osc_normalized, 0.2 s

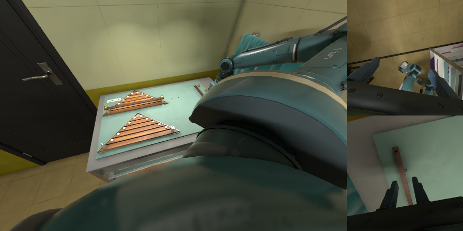R 200 -582 79, 0 0 -100, 53 85 0, 32. L 302 435 238, 1 0 -100, 52 -85 0, 110. Base. Head -51 48. Camera 79 -61 503, 42 -52 -75, -78 -63 0

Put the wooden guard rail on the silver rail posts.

[-0.015, -0.030, -0.089, 0.000, 0.000, 0.000, 0.42, 0.000, 0.000, 0.000, 0.000, 0.000, 0.000, -1.00, 0.000, 0.000, 0.000, 0.000, 0.000]
